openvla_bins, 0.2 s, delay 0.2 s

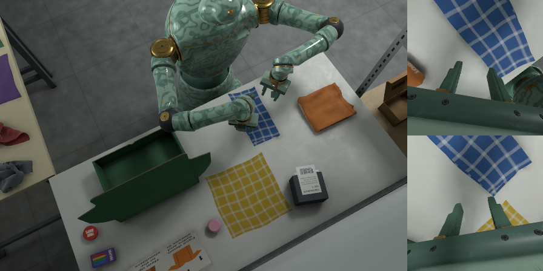R 168 -31 1408, 15 33 93, 97 14 -20, 46. L 285 -173 1467, -6 43 90, -88 -45 15, 46. Base. Camera 2210, -5 -37 -93

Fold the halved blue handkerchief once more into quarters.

126 122 135 136 138 154 107 128 132 131 126 137 147 106 128 128 128
